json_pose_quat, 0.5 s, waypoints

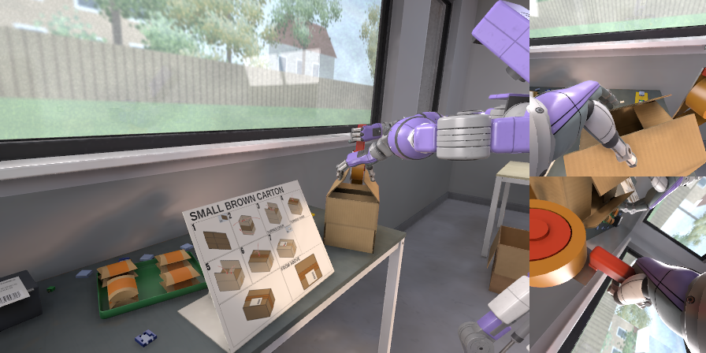R 520 -465 372, 84 -54 -11, 53 84 -7, 0, tips 35 65 102, 20 38 70, 5 37 67, -9 35 62. L 518 -211 250, -2 -51 -86, -98 20 -9, 95, tips 15 14 122, 21 -95 126, 4 -96 125, -12 -97 121. Base. Camera 693 877 477, 14 -97 -22, -99 -15 2
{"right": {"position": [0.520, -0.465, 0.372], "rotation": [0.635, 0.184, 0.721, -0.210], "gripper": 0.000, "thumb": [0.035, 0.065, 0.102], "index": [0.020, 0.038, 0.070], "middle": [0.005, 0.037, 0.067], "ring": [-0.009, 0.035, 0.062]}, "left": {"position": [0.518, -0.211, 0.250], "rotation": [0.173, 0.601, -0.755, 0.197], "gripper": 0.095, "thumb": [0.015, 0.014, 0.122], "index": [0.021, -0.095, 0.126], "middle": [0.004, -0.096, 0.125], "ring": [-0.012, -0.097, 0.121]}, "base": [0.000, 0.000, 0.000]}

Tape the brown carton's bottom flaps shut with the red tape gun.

{"right": {"position": [0.523, -0.456, 0.372], "rotation": [0.632, 0.181, 0.723, -0.213], "thumb": [0.034, 0.069, 0.099], "index": [0.019, 0.043, 0.052], "middle": [0.005, 0.046, 0.062], "ring": [-0.010, 0.042, 0.046]}, "left": {"position": [0.517, -0.211, 0.225], "gripper": 0.076, "thumb": [0.016, -0.001, 0.126], "index": [0.021, -0.084, 0.126], "middle": [0.004, -0.087, 0.125]}}
